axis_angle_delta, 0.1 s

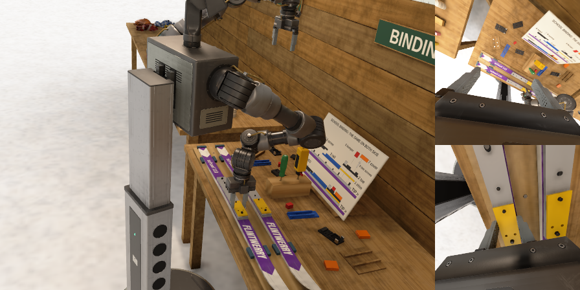R 186 -197 883, 0 0 -100, 95 -31 0, 39. L 600 105 1430, 0 0 -100, 0 -100 0, 110. Base. Camera -748 -1282 1836, 54 72 -44, 82 -56 8

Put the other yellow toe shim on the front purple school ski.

right position: 0.0 0.0 0.0; rotation: -0.10 -0.67 0.74 0.1; gripper: 5.6
left position: 0.0 0.0 0.0
